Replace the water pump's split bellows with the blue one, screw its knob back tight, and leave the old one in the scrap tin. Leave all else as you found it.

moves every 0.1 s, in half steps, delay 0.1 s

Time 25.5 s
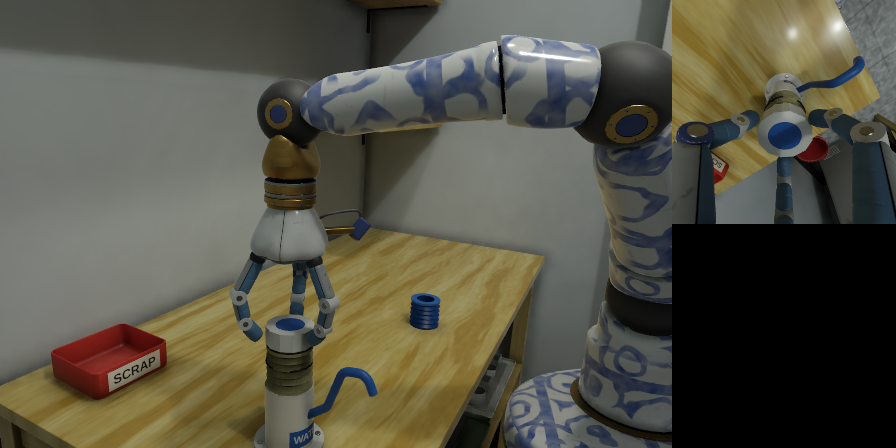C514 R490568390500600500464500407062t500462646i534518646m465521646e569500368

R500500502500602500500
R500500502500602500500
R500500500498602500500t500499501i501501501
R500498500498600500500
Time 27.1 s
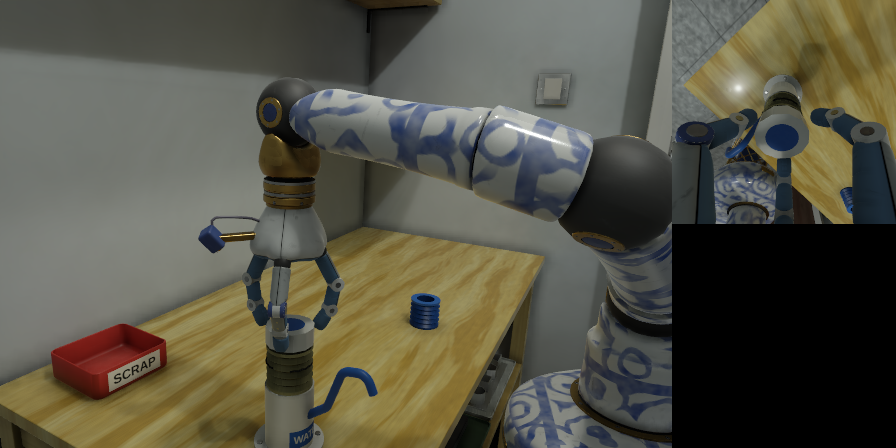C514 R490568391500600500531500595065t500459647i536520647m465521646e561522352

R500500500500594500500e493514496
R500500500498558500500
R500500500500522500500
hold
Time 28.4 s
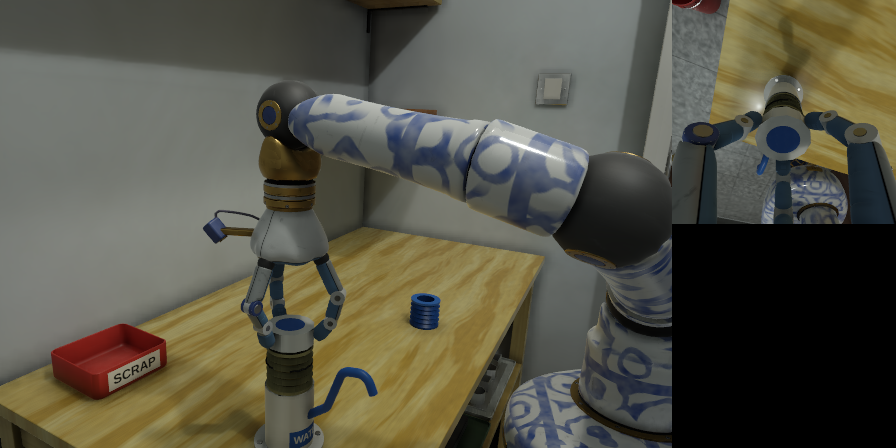C514 R490569390500600500549500587053t500466646i528516646m468517646e561521352

R502494500500398500500i471483485m534483484
R501492502500398500500t500524490i472484485m532484485
R501494502500398500500t500523491i473485486m531484486
R501496504500400500500i474486487m530485487
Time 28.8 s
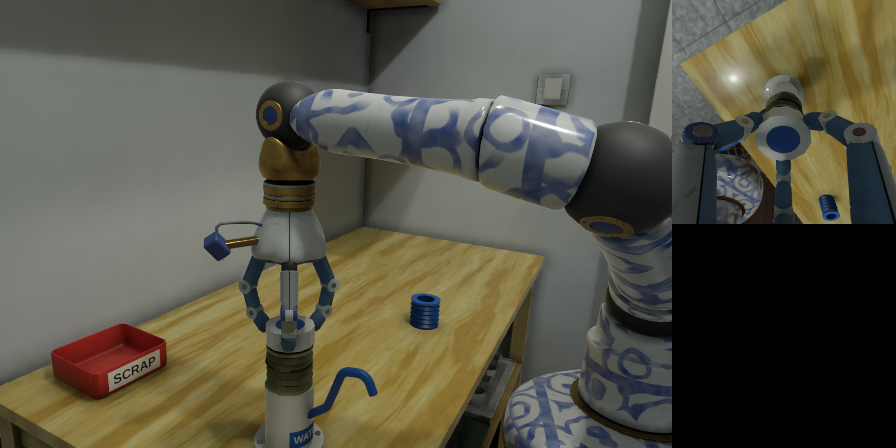C514 R490569390500600500474500597052t500466646i528516646m469517646e564514356

R501496504500398500500t500522491m529485487
R499496504500398500500
R499498504500398500500i474487488
R499498504500400500500
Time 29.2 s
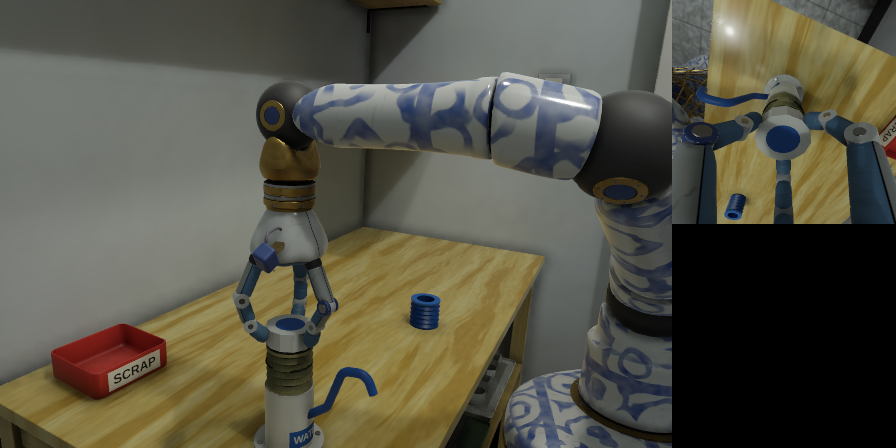C514 R490569390500600500414500551052t500465646i528515646m469517646e566508360

R499498504500398500500t500524491i473487487m529485487
R499500504500398500500
R499498504500398500500
R497498503500398500500
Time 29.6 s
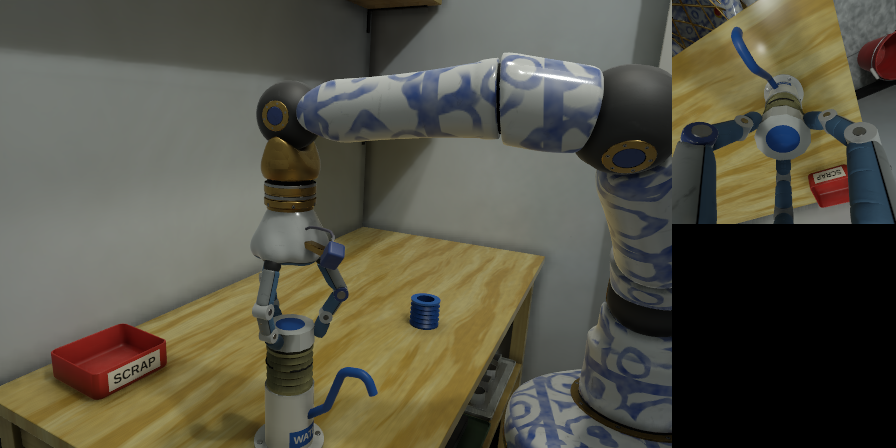C514 R490569390500600500403500476052t500465646i529515646m469517646e568503365

R497498503500400500500
R497500503500398500500
R497498503500398500500
R495498503500398500500
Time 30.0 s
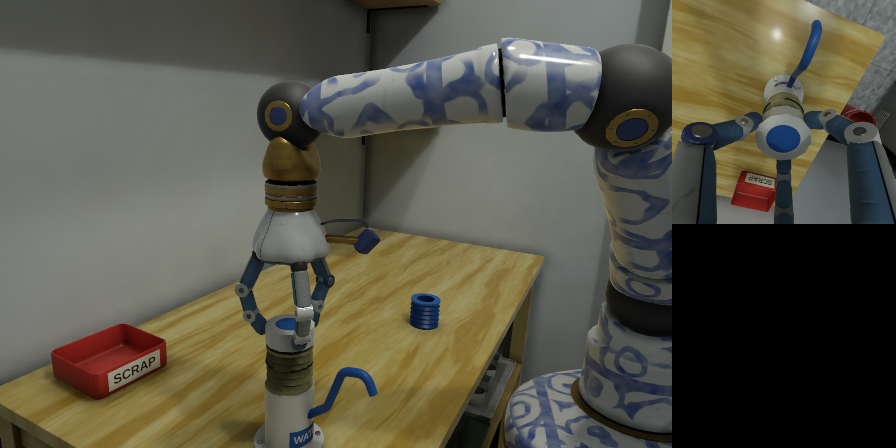C514 R490569390500600500447500415052t500466646i529515646m470518646e569499371

R496498501500398500500
R496498501500398502500i471488486m527483487
R496498501500398502500
R496498499500398500500
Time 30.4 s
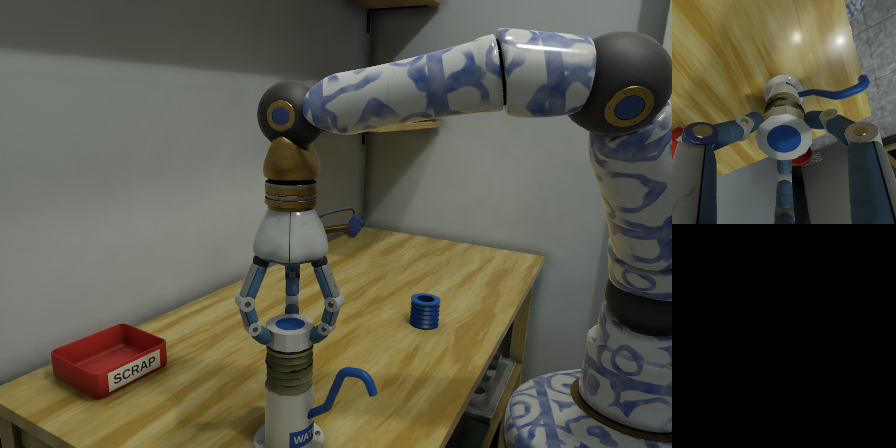C514 R490569391500600500521500402052t500466646i530516646m470518646e570495376

R496496499500398500500
R496496499500398500500t500522492i471487487
R499496498500406500500
R499496498500442500500
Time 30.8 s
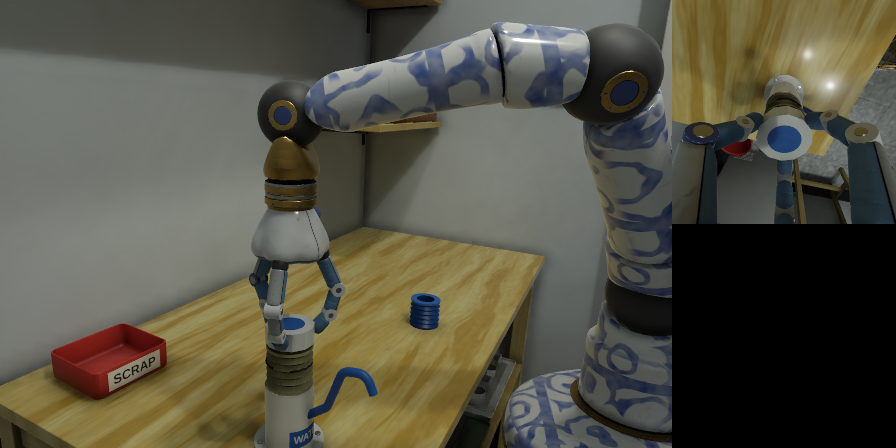C514 R490569391500600500583500444052t500467646i529517646m469518646e570494380

R499496498500480500500t500520492i472487487m526483487
hold
Rt500520493i473488488m526483488
R500500500500500500500t500515495i479490492m520487492
